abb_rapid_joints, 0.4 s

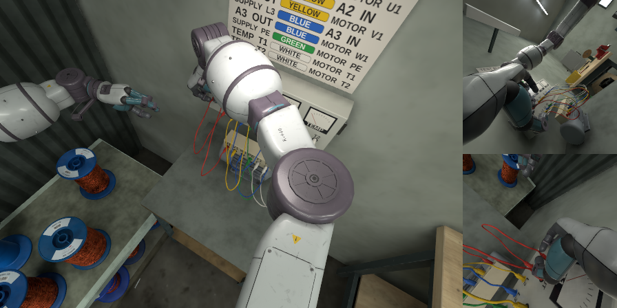R joints 114 0 -96 57 93 -69 -40, 842 190 291, 28 -40 -87, 2 91 -41, 6, tips 27 39 134, 26 75 136, 9 55 81. L joints 46 67 -28 95 -21 56 77, 671 324 302, 41 -71 -58, 1 64 -77, 39, tips 23 -18 143, 22 -98 145, 9 -55 92. Torso joints 505. Base. Camera 336 -116 879, 49 20 -85, 49 -87 8
T_ROB_R: MoveAbsJ [114.3,-0.3,-95.6,56.7,92.6,-69.3,-39.8], vmax, fine, tool0;
T_ROB_R: g_MoveTo 5.8;
T_ROB_R: Set_thumb [26.6,38.9,133.9];
T_ROB_R: Set_index [26.5,74.9,136.0];
T_ROB_R: Set_middle [8.7,55.2,81.1];
T_ROB_L: MoveAbsJ [45.8,67.2,-28.4,95.1,-21.3,55.9,76.6], vmax, fine, tool0;
T_ROB_L: g_MoveTo 38.5;
T_ROB_L: Set_thumb [22.6,-17.5,143.3];
T_ROB_L: Set_index [22.3,-98.4,144.6];
T_ROB_L: Set_middle [8.9,-54.5,92.4];
Set_torso [505.1];
Set_base [0.0,0.0,0.0];

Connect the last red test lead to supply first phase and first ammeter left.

T_ROB_R: MoveAbsJ [114.1,-0.8,-95.3,55.6,93.4,-70.7,-40.4], vmax, fine, tool0;
T_ROB_R: g_MoveTo 3.8;
T_ROB_R: Set_thumb [24.8,40.9,133.1];
T_ROB_R: Set_index [26.5,75.0,135.0];
T_ROB_R: Set_middle [8.7,54.3,91.6];
T_ROB_L: g_MoveTo 38.4;
T_ROB_L: Set_thumb [22.8,-17.6,143.1];
T_ROB_L: Set_index [22.5,-98.1,144.2];
T_ROB_L: Set_middle [8.9,-54.6,92.5];
Set_base [0.2,0.0,0.0];
